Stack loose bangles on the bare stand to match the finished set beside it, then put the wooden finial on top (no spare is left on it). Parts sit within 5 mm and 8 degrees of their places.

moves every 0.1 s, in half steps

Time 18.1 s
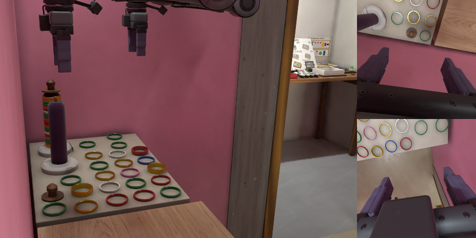C517 R467544585500600500464500593094e555500603 L432541489500600500536500407094e522493485

hold
R504502500 L504500496498504502500
R508506499 L507502487493510507500
R512508501 L510504481489516509500
R514510501 L512504479489518509500
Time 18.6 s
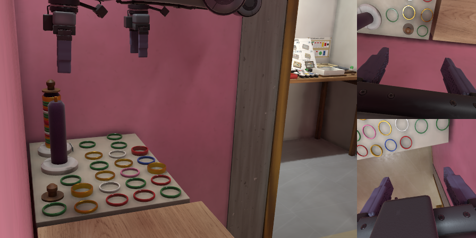C517 R469545585500600500464500593094e557500604 L433542486495600494528496404094e526495482

R516510500 L514504477487520509500
R518512500 L515504472483526512500
R520514500 L519506468481530512500
R522516500 L521506464477534512500
R526518501 L524506459473540511500
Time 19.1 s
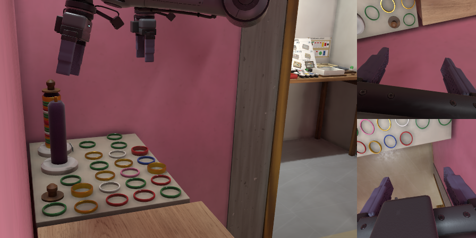C517 R474549586500600500464500593094e562497606 L439543478480596479501479402094e536499470

R530520501 L526504455469544511500
R534522501 L529506451465550509500
R536524501 L531506449459556508500
R536526501 L531504447456560504500
R536526501 L533504447454562500500
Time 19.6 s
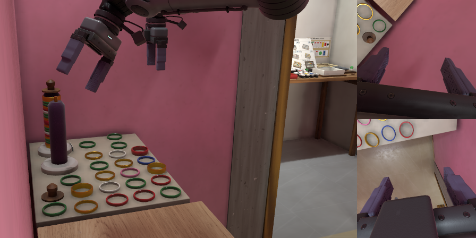C517 R483555586500600500464500593094e570492610 L446544465459583463461447425094e547492440

R538526500 L533506449454560498500e499410384
R536526501 L535508448455558496500e495412408
R536524503 L536508452455558494500e491416427
R538526500 L537508448451560491500e490424443
R540528500 L541508444447564487500e504442457
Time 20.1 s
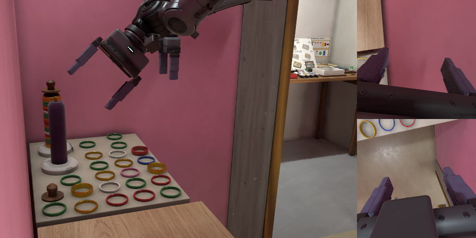C517 R495563586500600500464500593094e576486617 L457546449437565459430429496094e544468416

R542528502 L543508446445566487500e511452467
R542528500 L543510448445566487500
R540528500 L539510448447562487500e528466473
R538526500 L538510452450558487500e554482477
R536524501 L536510458454552486500e560484480
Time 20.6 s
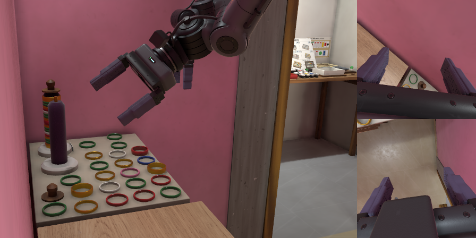C517 R505570586500600500464500593094e578480627 L467548436423557470439451562094e552457407

R532522501 L534508461459548488500e555482483
R528520501 L529506465465544491500e545476484
R526518501 L529508469469538491500e541482488
R520516500 L523508472473532493500e535484491
R520514500 L522508476477530494500
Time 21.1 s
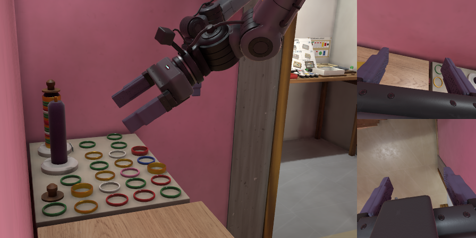C517 R513576586500600500464500593094e579478630 L476551426419556484470485594094e564452403

R518512500 L518504480482526496500
R516510500 L516504482483520496500
R512508501 L515504485485518495500e522492498
R510508501 L513502487487516495500e522494498
R508506499 L509502491492510497500
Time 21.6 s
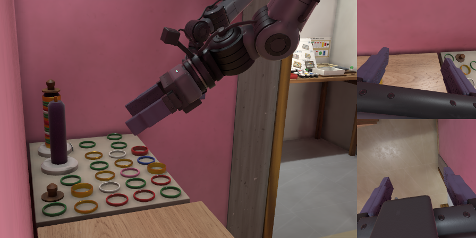C517 R517579586500600500464500593094e579476632 L480552421419558490488500599094e570449402

L500500496498504500500
hold
L500500500
hold
B500498494
B499493482
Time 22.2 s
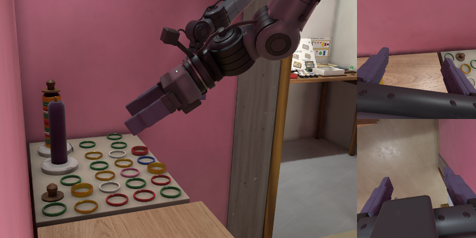C517 R518579587500600500464500593094e580476632 L480552422419557492490500599094e569449402

B497488468
B495483456
B495480445
B494477436
B493475431
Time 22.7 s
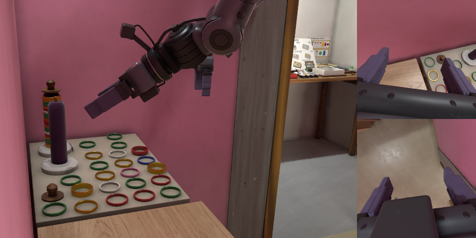C517 R525579603500600500482500598094e595476636 L458552448418557507508500600094e542449412

B493474430
B493474431
B494476435
B494479442
B495483451
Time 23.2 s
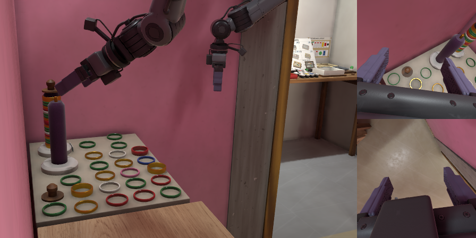C517 R540579622500600500506500600094e617476637 L437552487422557526531500595094e508449434

B497487464
B498492477
hold
hold
hold
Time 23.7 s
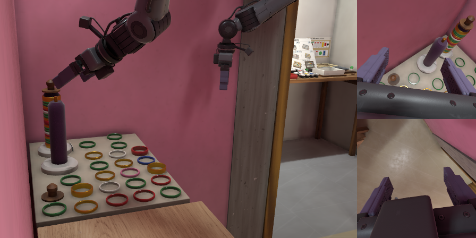C517 R547579628500600500515500599094e623476636 L432552503425557533540500592094e500449442

hold
hold
hold
hold
R500506500e500506500 L500506500e500506500
R500518500e500518500 L500518500e500518500
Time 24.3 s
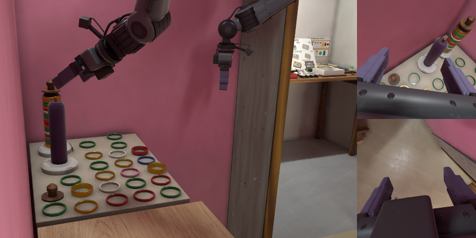C517 R547580628500600500515500599094e623477636 L432552503425557533540500592094e500449442

R500528500e500530500 L500530500e500530500
R500538500e500538500 L500538500e500538500
R500548500e498544498 L500546500e498544502
R500552500e496546496 L500552500e496550504
R500546500e498542498 L500548500e498546502
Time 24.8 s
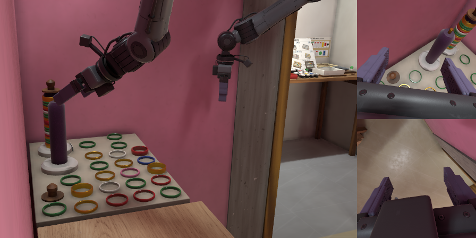C517 R547592628500600500515500599094e622488636 L432564503425557533540500591094e499460443

R500540500e500540500 L500540500e500540500
R500540500e500540500 L500538500e500538500
R500536500e502538500 L500536500e502538498
R500536500e502538500 L500538500e502538498
R500540500e500540502 L500540500e500540500
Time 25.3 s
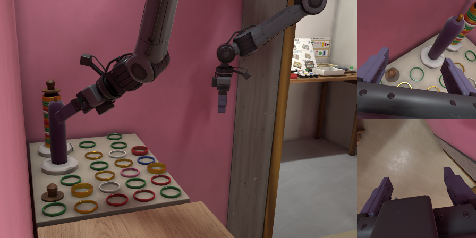C517 R547603628500600500515500599094e622499635 L432575503425557533540500592094e499472442

R500540500e500540502 L500540502e500540500
R500540500e500540500 L500540500e500540500
R500540500e500540500 L502540500e500540500
R500540500e500540500 L500540500e500540500
R500540500e500540500 L500540500e500540500
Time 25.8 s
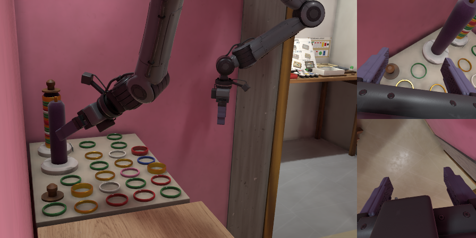C517 R547614628500600500515500599094e622510636 L432587503425557533540500591094e499483443

R500538500e500540500 L500538500e500538500
R500532500e502536500 L500532500e502534498
R500524500e504530504 L500524500e503528494
Re502516504 L500512500e504514496
hold
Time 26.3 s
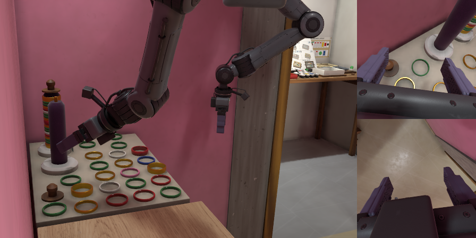C517 R547621628500600500515500599094e623519636 L432594503425557533540500591094e500491442

R500502500
L500502500
hold
L500502500500500500478
L502508498500498500500
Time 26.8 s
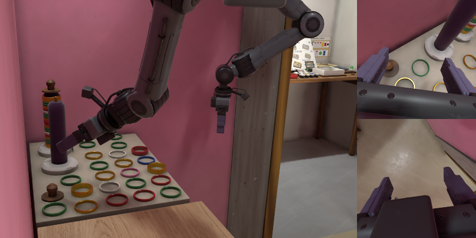C517 R547622628500600500515500599094e623519636 L432594503425557533540500592094e500491442

L505520493500496500500
L511540489500488500500
L517558484500476500500
L521566484500472500500
L521566484500472500500
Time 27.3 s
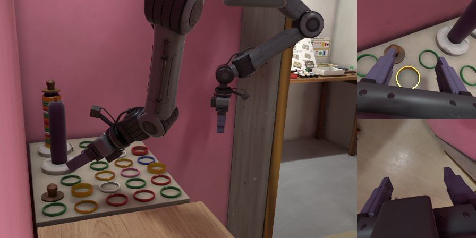C517 R547622628500600500515500599094e623519636 L436608500421557519523500597072e499501447

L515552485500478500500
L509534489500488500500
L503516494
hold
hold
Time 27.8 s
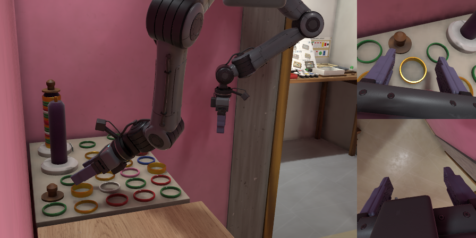C517 R547622628500600500515500599094e623519636 L437615498419557513515499599072e499509452

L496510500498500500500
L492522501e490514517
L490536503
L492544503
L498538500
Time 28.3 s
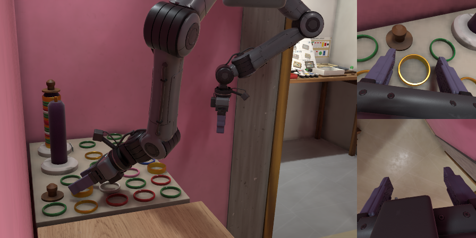C517 R547622628500600500515500599094e623519636 L436623498419557513516500599072e498514457

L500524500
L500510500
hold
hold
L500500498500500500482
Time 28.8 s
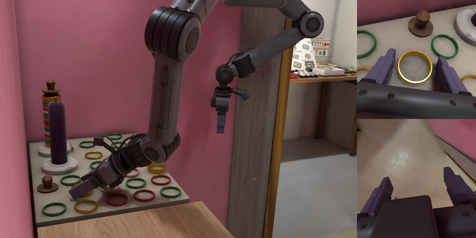C517 R547622628500600500515500599094e623519636 L436625498419557513515500599072e498516459

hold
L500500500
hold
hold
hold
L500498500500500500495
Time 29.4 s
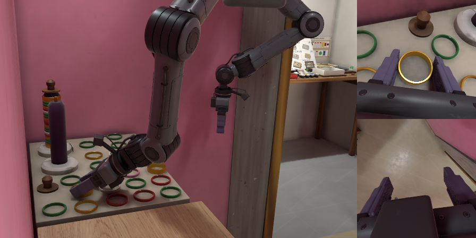C517 R547622628500600500515500599094e623519636 L436625498419557513515500599059e498516459

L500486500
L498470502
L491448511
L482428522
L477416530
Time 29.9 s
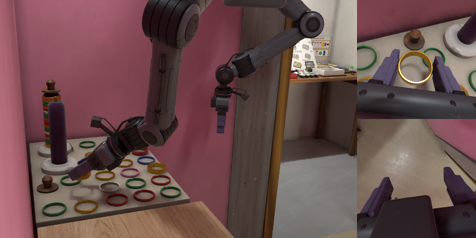C517 R547622628500600500515500599094e623519636 L433611501419557512515500599059e497509453

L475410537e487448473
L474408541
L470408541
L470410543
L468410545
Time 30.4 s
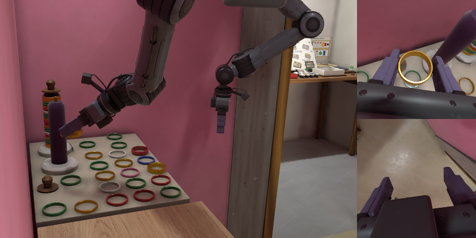C517 R547622628500600500515500599094e623519636 L426586513419557512515500599059e495496447

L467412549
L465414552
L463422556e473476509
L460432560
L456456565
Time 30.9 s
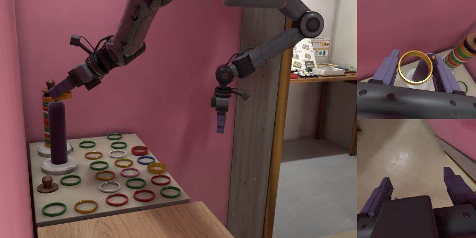C517 R547622628500600500515500599094e623519636 L415564529419557512515500599059e490489448

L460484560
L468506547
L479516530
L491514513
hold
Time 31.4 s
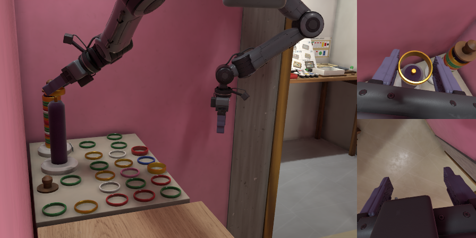C517 R547622628500600500515500599094e623519636 L409566538419557512515500599059e482493456

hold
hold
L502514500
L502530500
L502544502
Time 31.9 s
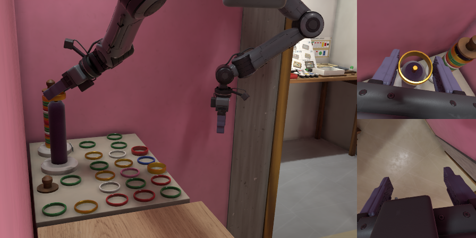C517 R547622628500600500515500599094e623519636 L409570538419557513515500599059e482494457

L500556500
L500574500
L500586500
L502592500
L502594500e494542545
